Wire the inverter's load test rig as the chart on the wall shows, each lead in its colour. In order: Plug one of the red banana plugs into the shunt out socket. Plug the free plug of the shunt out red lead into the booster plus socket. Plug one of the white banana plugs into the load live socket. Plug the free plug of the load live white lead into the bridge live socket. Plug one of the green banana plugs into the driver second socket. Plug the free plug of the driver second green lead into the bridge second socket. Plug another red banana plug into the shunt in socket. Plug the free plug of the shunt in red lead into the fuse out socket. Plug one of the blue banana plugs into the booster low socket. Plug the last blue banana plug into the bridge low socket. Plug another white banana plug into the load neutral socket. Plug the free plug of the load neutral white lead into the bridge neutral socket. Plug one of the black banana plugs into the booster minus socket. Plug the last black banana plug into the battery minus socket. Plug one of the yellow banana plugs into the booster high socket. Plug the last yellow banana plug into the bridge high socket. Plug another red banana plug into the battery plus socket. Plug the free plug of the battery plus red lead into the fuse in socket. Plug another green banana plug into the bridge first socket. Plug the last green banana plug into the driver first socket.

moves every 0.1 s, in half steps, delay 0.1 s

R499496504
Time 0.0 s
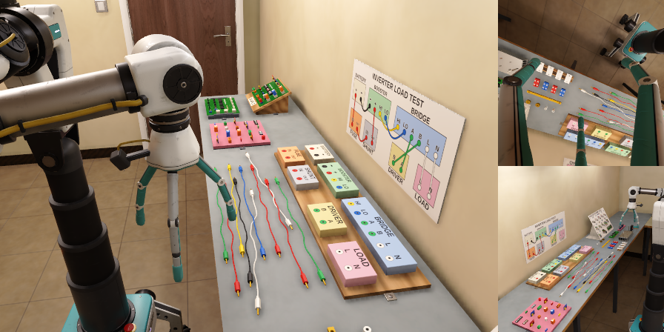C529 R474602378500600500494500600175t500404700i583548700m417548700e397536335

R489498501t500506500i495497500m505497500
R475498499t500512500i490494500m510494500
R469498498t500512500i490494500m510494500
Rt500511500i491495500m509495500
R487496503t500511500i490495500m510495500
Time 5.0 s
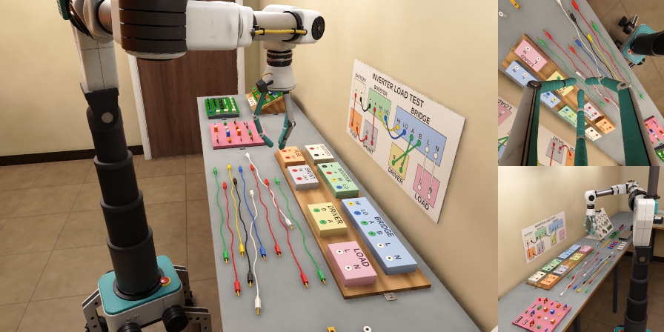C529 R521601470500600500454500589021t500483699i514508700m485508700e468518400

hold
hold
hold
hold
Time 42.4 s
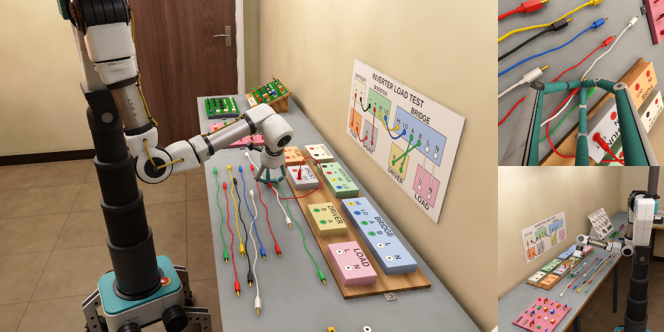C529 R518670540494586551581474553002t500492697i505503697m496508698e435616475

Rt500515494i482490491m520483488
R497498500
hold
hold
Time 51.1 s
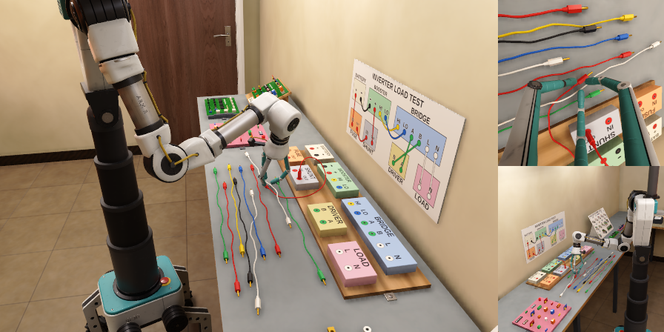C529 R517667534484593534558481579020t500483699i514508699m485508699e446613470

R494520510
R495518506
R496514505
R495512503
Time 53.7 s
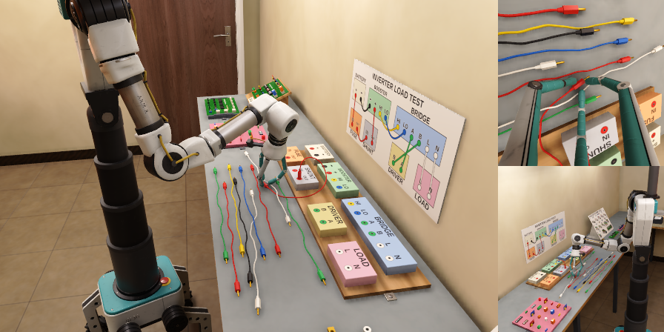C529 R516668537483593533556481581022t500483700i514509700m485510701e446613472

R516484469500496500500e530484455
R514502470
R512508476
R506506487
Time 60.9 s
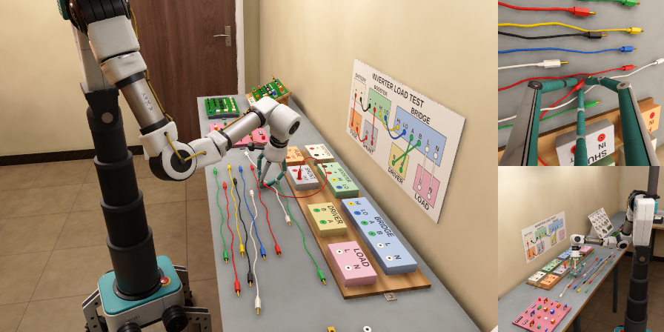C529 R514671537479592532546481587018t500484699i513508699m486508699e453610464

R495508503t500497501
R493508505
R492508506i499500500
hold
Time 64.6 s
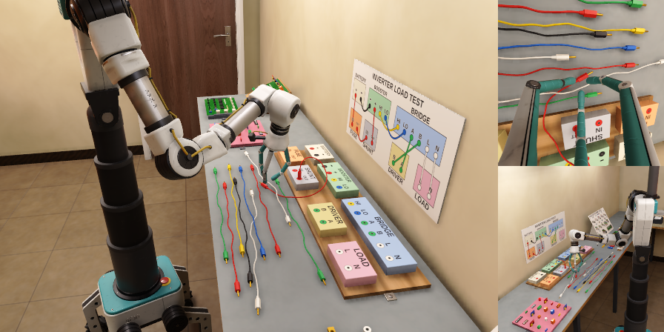C529 R518663532483596523541485590026t500481700i517510700m484510699e458606460

R506506490
hold
hold
R498498499
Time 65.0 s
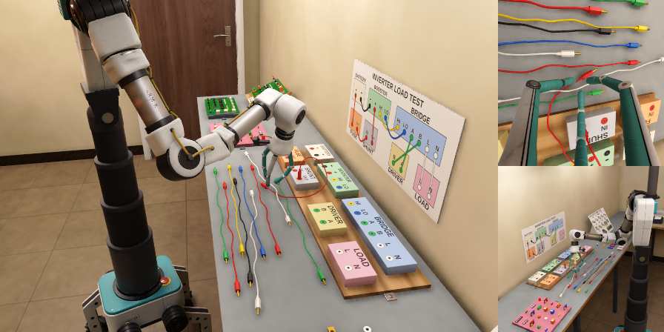C529 R520664530482595525541484590026t500481700i517510700m484510699e459605458

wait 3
Rt500501500i499499500m500499500
Rt500506498i493496497m506496498
Rt500502500i499499500m501499500
hold
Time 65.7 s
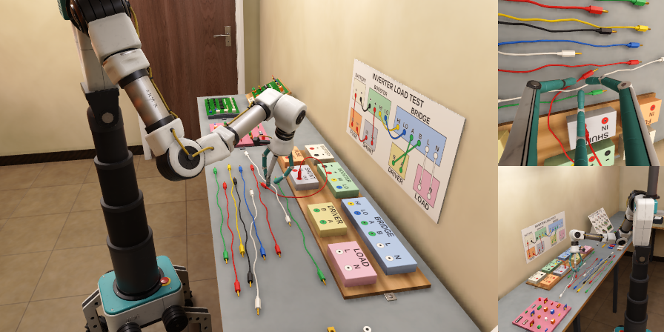C529 R520664530482595525541484590018t500484699i513508698m486508698e459605458

hold
hold
R491502508500502500500
R484508516500504500500
R477516525500508500500
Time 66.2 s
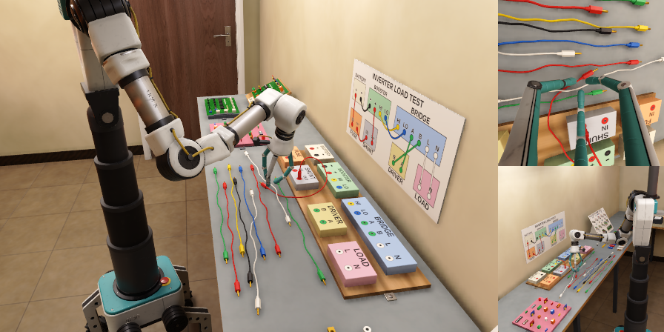C529 R520664530482595525542484590022t500483700i515509700m485509699e459605458

R474520528498510499500
R475522524498510499500
R480522517
R488520511500504500500
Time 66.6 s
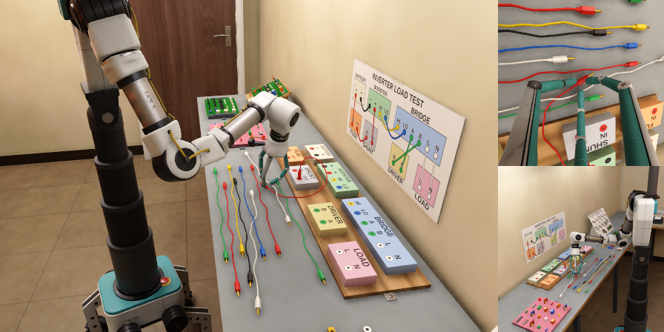C529 R517667533483595526545484588022t500483700i515509700m485509699e456607460

R492516506
R496514505
R496512502
R492510506
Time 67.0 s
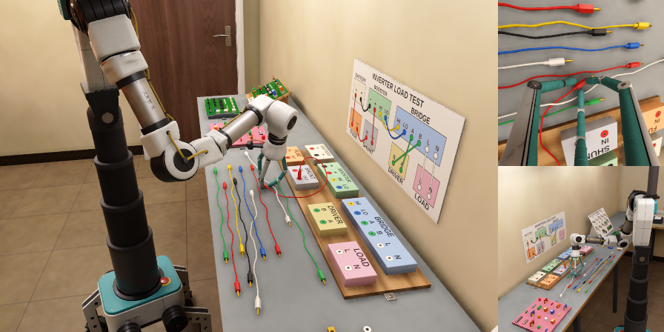C529 R515670535483595526547484587022t500483700i515509700m485509699e454608461

R489508509
R490508512i499500500
R492504509i499500500
Rt500499500
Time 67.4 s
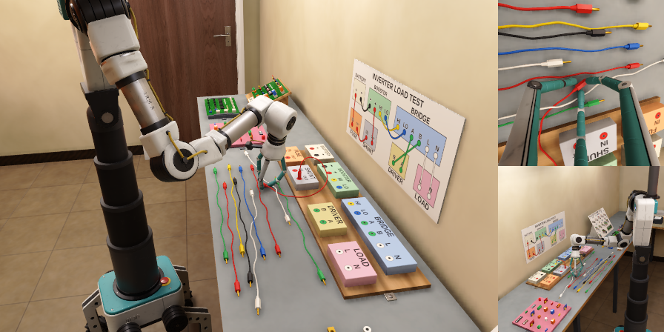C529 R515671536483595526547484587022t500483699i515508699m485509699e454608461

hold
Ri500501501
hold
R496504502502500501500t500501500i501502501m502499500
R496506502511500509500t500504500m504498500
R497510500521500515500
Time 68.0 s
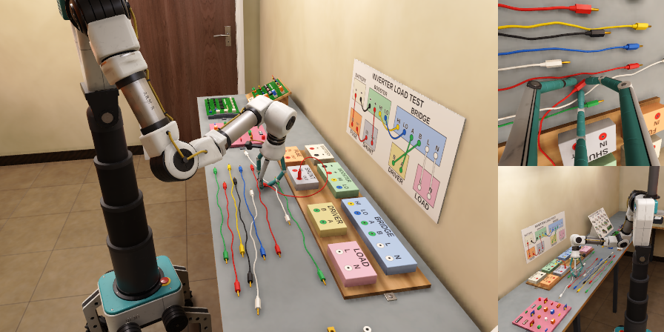C529 R515671536483595526547484587021t500483699i515508699m485509699e454608461

R497510500530500520500t500504501i502501501m503498501
R496510502533500520500t500499501m499500501
R495510503524500515500t500506498i490494497m508495497
Rt500514495i479488492m518489492
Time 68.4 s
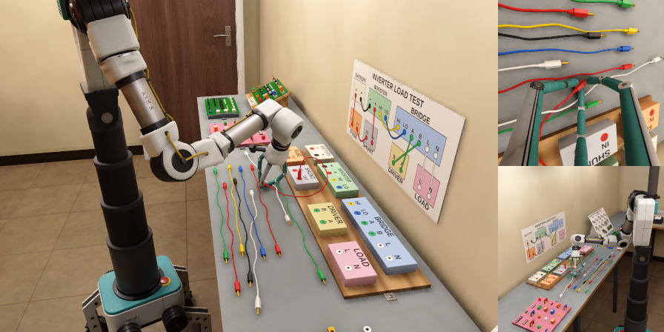C529 R514671537477590536548479585016t500488699i516509700m489507699e454608460

Rt500519492i473485488m525484488
Rt500518493
R495500503
R495494503
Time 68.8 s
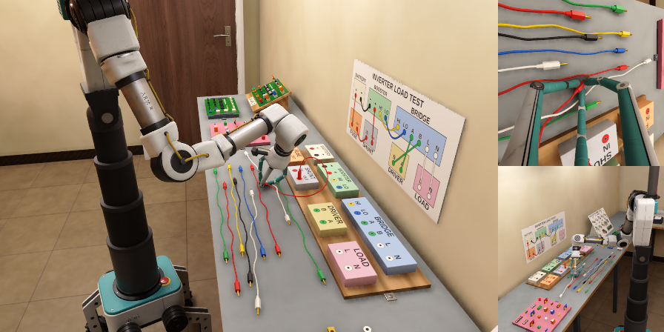C529 R514671537472586543549475583010t500491697i512507698m492507698e454608460

R495484503
R496472502
R497458500t500511497i484491494m515489494
R497452500
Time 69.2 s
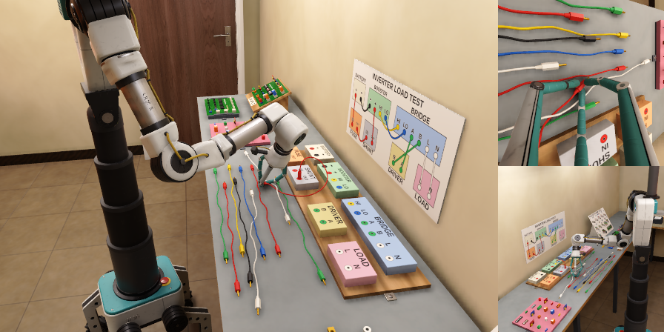C529 R514670538472586543549474583010t500491697i512507698m492507698e454608460

R497462500
Rm516489493
hold
hold
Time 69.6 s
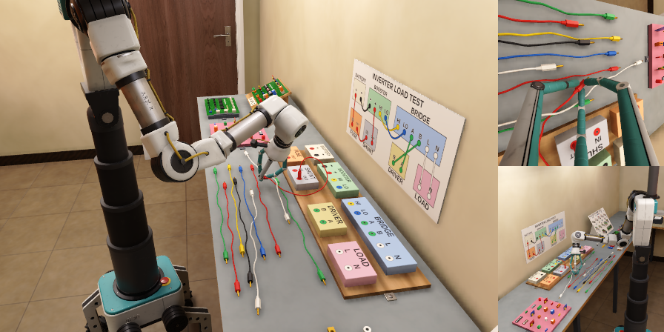C529 R514664538472586543549474583010t500490698i512507699m491507699e455607459

hold
R504472501498496496500
R512446502495492491500t500510496i486492494m514490494
R518422507489482475500t500509497i488493495m512491495
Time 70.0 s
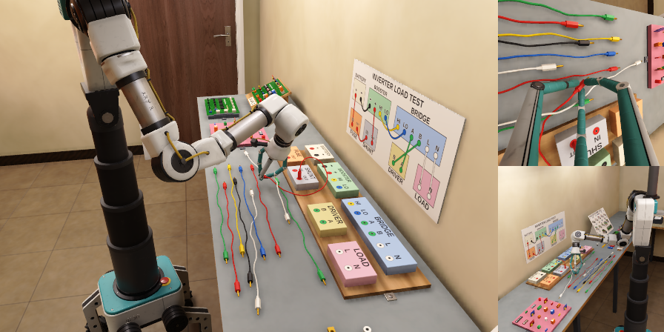C529 R514663537472586543549474584010t500490698i512507699m491507699e455607459

R519414508484472460500t500508498i489494496m511492496e532482493
R517416511478462448500t500507498i490494496m510493496e533480491
R518420510475458443500
R525424511473456441500i491495497
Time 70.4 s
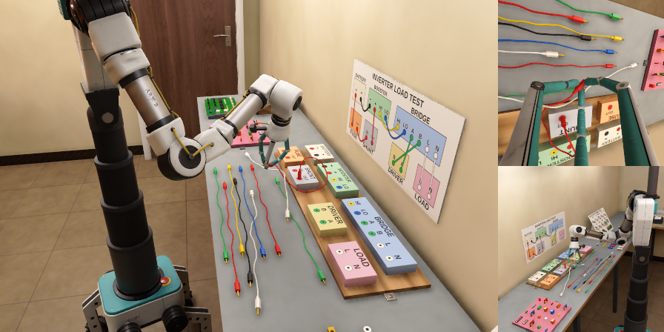C529 R518651538485594531530474592011t500489699i512507699m491506699e459605458

R532430511475456443500t500507498m509494497
R545436512475456443500i492495497
R555444512475456443500
R568456512473456441500
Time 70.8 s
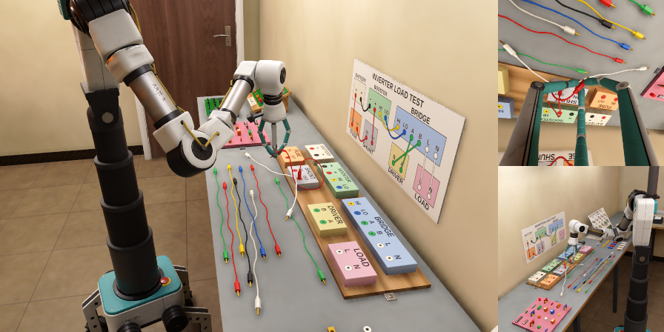C529 R525641538510598517501483598011t500489699i512507699m491507699e466601456

R581468513473456441500
R593480513475456440500t500508497i490494496m511493495
R605490512475456440500t500507498i491495497m509494497
R618502512475456440500t500508497i490495496m511493496
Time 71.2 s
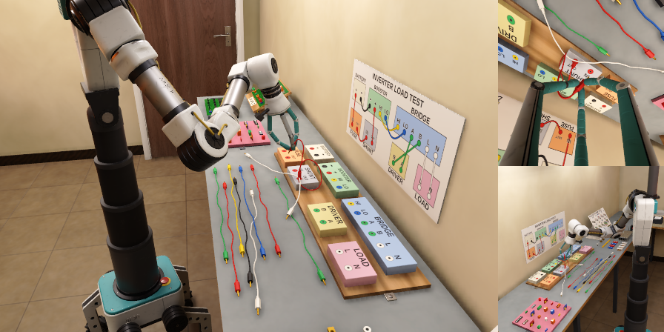C529 R540636539537592509475501597011t500489699i512507699m491507699e474595455

R626512511476458441500t500509497i488494495m512492495
R620536512478462448500t500510497i488493495
R606556510480466455500
R577570507487476468500t500509497
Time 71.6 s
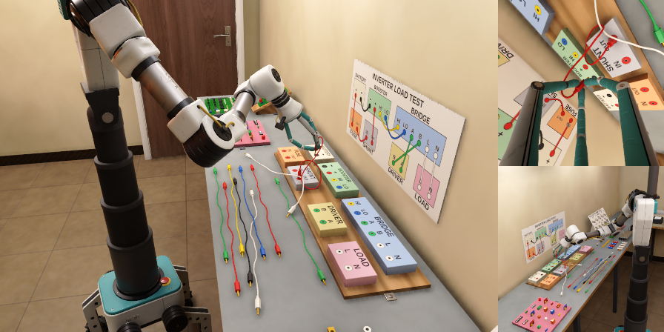C529 R561638541561579509458523588011t500490698i512507699m491507699e478591454

R553570505493486481500
R530562504498494490500
R516552503t500507498i490494496m510493496
R507540501t500506498i492495497m508494497
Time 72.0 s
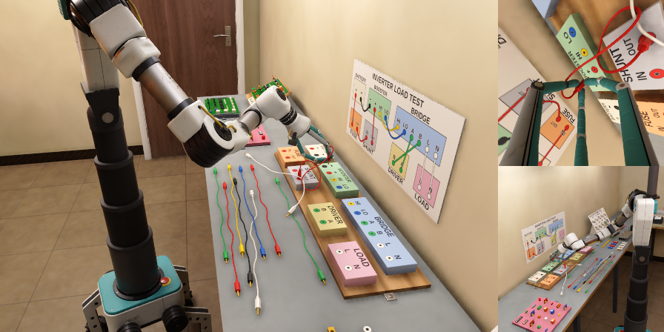C529 R571648542568572510454532583011t500490698i512507699m491507699e477592455

R502528501
R500516500
hold
hold
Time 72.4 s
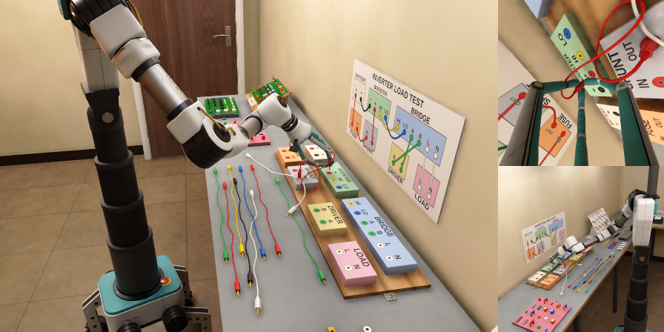C529 R572653542569572510454532583011t500489699i512507699m491507699e476594457

hold
R497498500
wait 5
R494502501
R492506501500498497500
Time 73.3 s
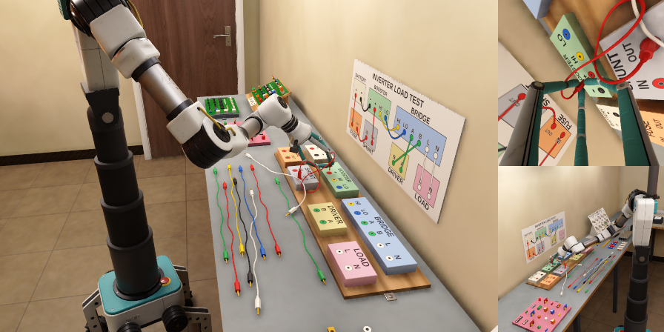C529 R572653542569572510454532583011t500489699i512507699m491507699e476594457

R492510501
R494510501
R500510503
R503508505
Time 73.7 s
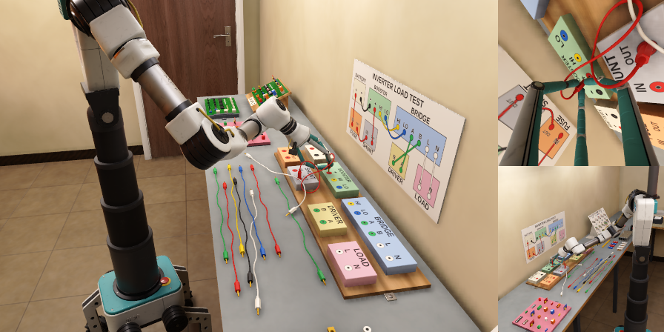C529 R571655542569571511453532582011t500489699i512507699m491507699e475594456

R502508504
R499506502
R500502500498500512500
R503498500497500526500
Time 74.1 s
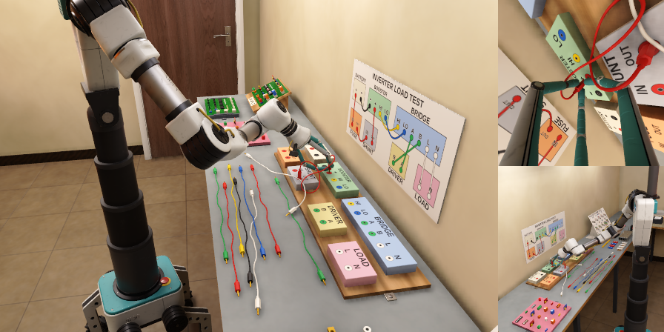C529 R572657542569571511453533582011t500489699i512507699m491507699e475595457

R509492502494502539500
R507492504494500545500
R506492505493500546500
R507492504493500546500
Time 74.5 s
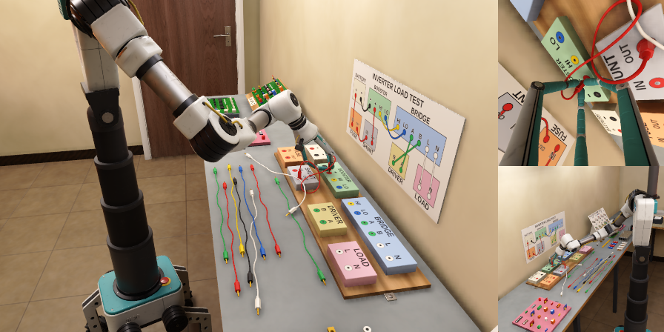C529 R572657542555583509448526582010t500490698i511506699m491506699e480591460

R507492504492500548500
R507494504491500545500
R503494503495500535500
hold
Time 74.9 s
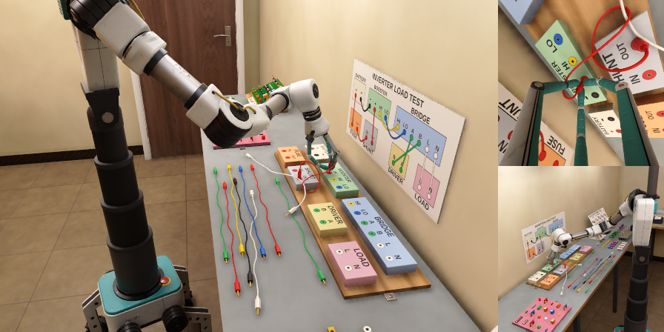C529 R573657542533594505443516581008t500490698i510505698m491506699e488586468

hold
hold
Rt500506498i493496497m509494496
Ri494497498m509495497
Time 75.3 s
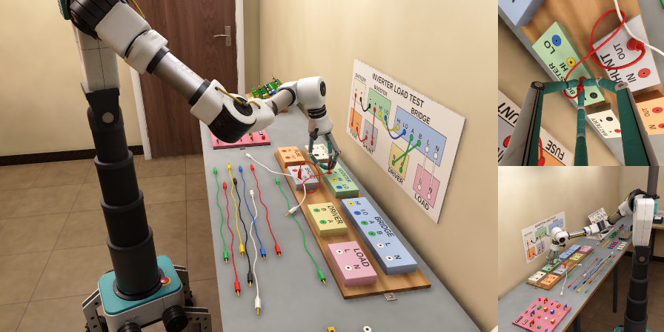C529 R572657542527596504443513581008t500490698i509505698m491506699e491584471

Rt500508498i491495497m511493496
R497498503t500515494i483490492m520488491
R497500503t500521492i476486488m527484487
R497506503t500521491i475486487m527484486
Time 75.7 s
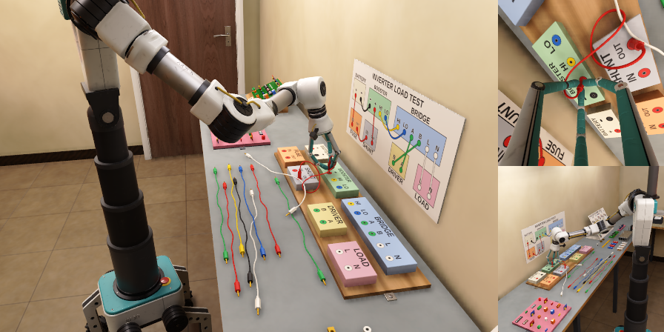C529 R572657542527596504443513581007t500491698i509505698m492505699e491584471

R499512502i476486488
R497522500t500524490i472484486m531482484
R497530500t500526489i469482483m534479481
R497536500t500529487i465480480m538477478
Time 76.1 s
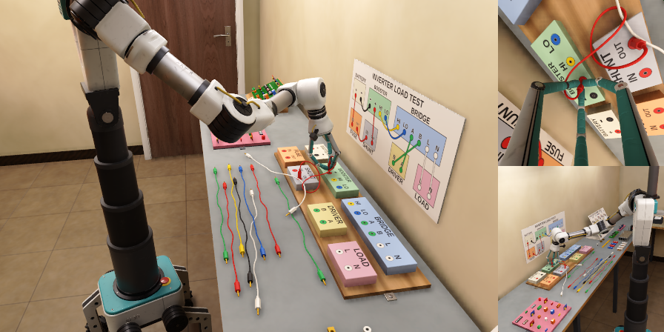C529 R572659543527596504443513581006t500492698i508505697m492506699e491584472

R497534500
hold
hold
R497522500
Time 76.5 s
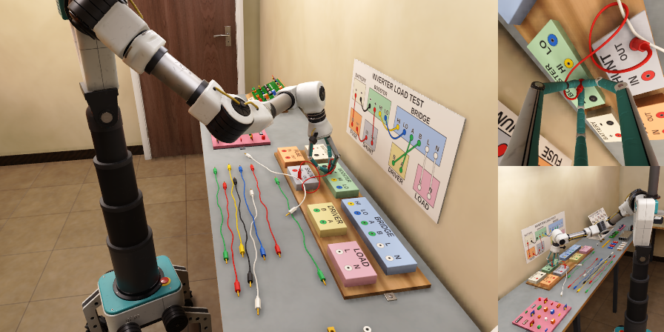C529 R572661543528596504443513581005t500491698i508504696m492505698e490584473

hold
hold
R496512499t500526488i470483484m534481481
R496504499t500512495i484492493m518490491
R497500500t500496500i502502501m499501499
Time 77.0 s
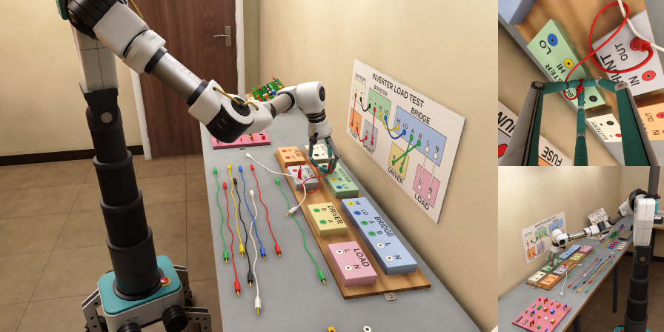C529 R572661543528596505443513581005t500491698i508504696m492505698e490585473

R497498500t500490502i509506503m492505501
Rt500490502i510507503m491506501
Rt500491502i509506503m492505502
R496494499t500494501m497502501
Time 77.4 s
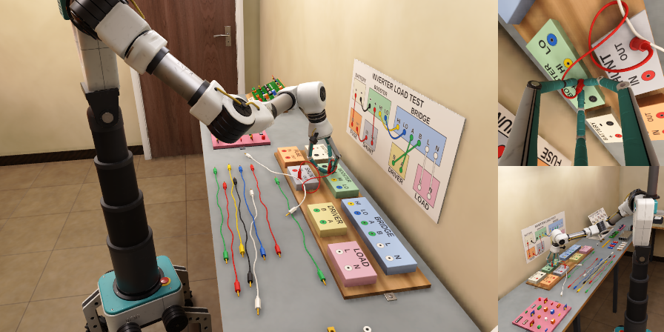C529 R572661543527596504443512581016t500485698i511506698m488507698e490585473

Rt500496501i507504502
Rm501499500
Rt500499501
R497496497i505503502
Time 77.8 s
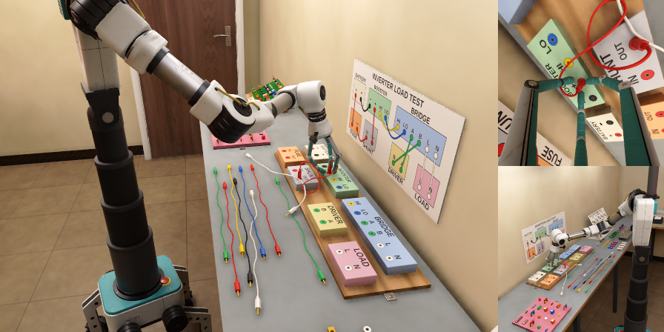C529 R572661543527596504443513581028t500478700i516509699m482510700e490584473

R496476499t500501500i505503502
R494450501
R493410505t500501500i503501501
R491376508502504501500t500501500i498498499
R477354518503512505500i496498499
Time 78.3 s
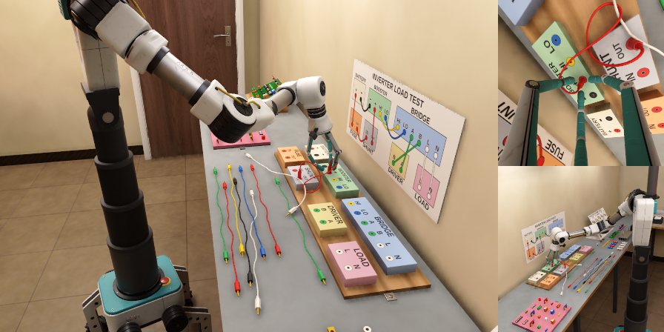C529 R572655543527596504443513581030t500479700i521512701m483510700e491583471

R457352529505520509500t500501499i496498499
R425388552506528515500
R394434573507534519500
R373492587509540523500
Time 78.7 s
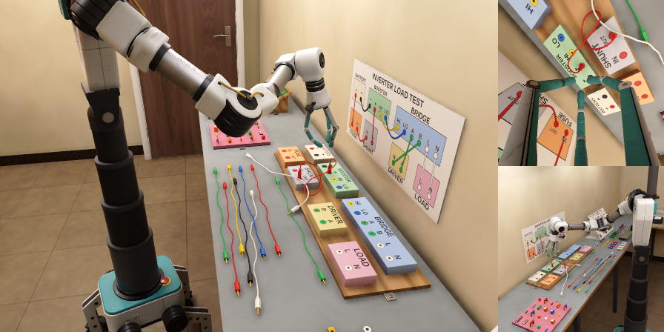C529 R567634546524597505449508586026t500481699i517510700m483510700e494579471

R367526594511546525500
R364544595511550527500
R364550595511554530500
R366554592513558532500
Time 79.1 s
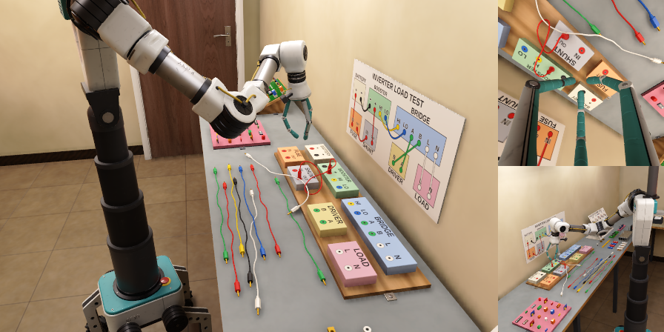C529 R549634558515599506466500594026t500481699i517510700m483510700e490586481

R372556588514562533500
R381560580516566534500
R390564572515566536500
R403570563515564536500
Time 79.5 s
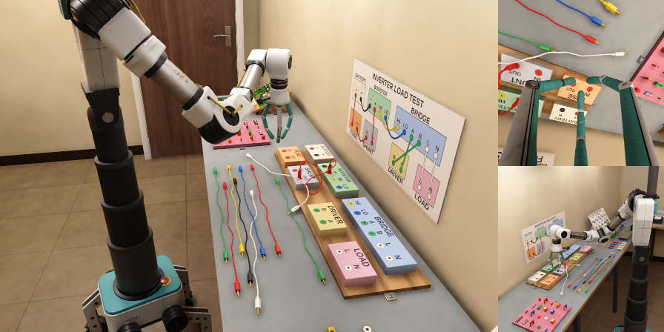C529 R526644575498599512503489599026t500481699i517510700m483510700e480595491

R417572553514560533500
R433570543512548526500
R446562533509536518500
R460552526505522509500
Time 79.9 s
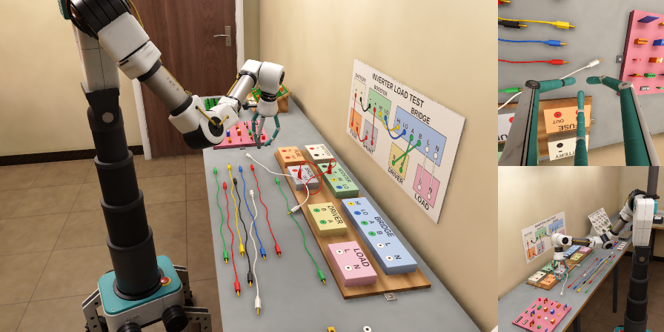C529 R511655584486597522537485592026t500481699i517510700m483510700e468603496

R468542520503512505500
R477532515
R482522509
R489512507
